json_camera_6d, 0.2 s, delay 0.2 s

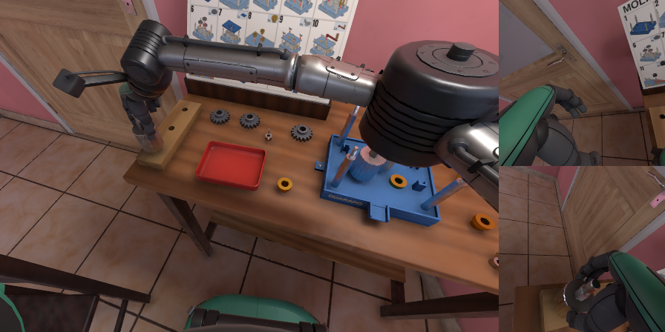R -230 -84 486, -10 65 75, -62 -63 47, 42, tips 14 19 124, 24 76 125, 6 76 125, -10 41 57, -22 41 52. L -316 -298 320, 2 59 81, 15 80 -58, 58, tips 15 -10 124, 24 -83 125, 7 -83 125, -10 -41 66, -21 -39 59. Base. Head 6 46. Camera 1265, -2 -58 -81
{"right": {"position": [-0.230, -0.084, 0.486], "rotation": [-0.778, 0.421, -0.466, -0.621, -0.629, 0.467], "gripper": 0.042, "thumb": [0.014, 0.019, 0.124], "index": [0.024, 0.076, 0.125], "middle": [0.006, 0.076, 0.125], "ring": [-0.010, 0.041, 0.057], "little": [-0.022, 0.041, 0.052]}, "left": {"position": [-0.316, -0.298, 0.320], "rotation": [0.988, -0.139, 0.070, 0.153, 0.798, -0.583], "gripper": 0.058, "thumb": [0.015, -0.010, 0.124], "index": [0.024, -0.083, 0.125], "middle": [0.007, -0.083, 0.125], "ring": [-0.010, -0.041, 0.066], "little": [-0.021, -0.039, 0.059]}, "base": [0.000, 0.000, 0.000], "head": [0.111, 0.804]}

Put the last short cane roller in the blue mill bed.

{"right": {"position": [-0.231, -0.122, 0.431], "rotation": [-0.777, 0.421, -0.468, -0.621, -0.630, 0.465], "gripper": 0.027, "thumb": [0.017, 0.050, 0.115], "index": [0.022, 0.058, 0.121], "middle": [0.006, 0.059, 0.120], "ring": [-0.011, 0.042, 0.056], "little": [-0.021, 0.042, 0.051]}, "left": {"position": [-0.315, -0.298, 0.319], "rotation": [0.988, -0.138, 0.070, 0.153, 0.799, -0.582], "gripper": 0.058, "thumb": [0.015, -0.010, 0.124], "index": [0.024, -0.083, 0.125], "middle": [0.007, -0.083, 0.125], "ring": [-0.010, -0.041, 0.065], "little": [-0.021, -0.039, 0.059]}, "base": [0.000, 0.000, 0.000], "head": [0.111, 0.803]}
